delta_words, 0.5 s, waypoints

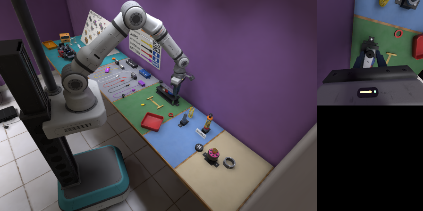R 163 755 964, 0 100 -1, -53 -1 -84, 34. Base. Camera 853, 4 67 74, 100 -7 0

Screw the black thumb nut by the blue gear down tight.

R right 1 down 3 cw 17 close 16 B500500500
